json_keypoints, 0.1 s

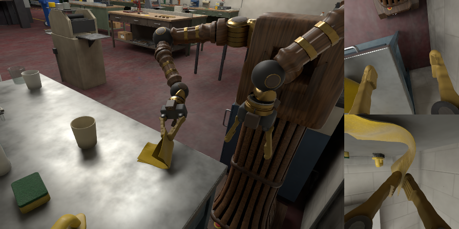R 512 -236 936, 86 40 -32, -33 91 25, 3. L 430 -11 965, -1 0 -100, 0 100 0, 100. Camera 934 76 1335, -70 -49 -52, -60 80 4
{"right": {"points": [409.4, -283.8, 974.7, 516.1, -246.3, 933.0, 508.7, -225.6, 938.8]}, "left": {"points": [430.7, -10.9, 1084.6, 429.9, 49.3, 964.7, 430.2, -70.7, 964.5]}}

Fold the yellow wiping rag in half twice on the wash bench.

{"right": {"points": [417.7, -317.6, 952.4, 524.3, -282.2, 908.3, 524.2, -266.6, 927.5]}, "left": {"points": [431.0, -11.0, 1084.3, 430.3, 49.3, 964.5, 430.6, -70.7, 964.2]}}
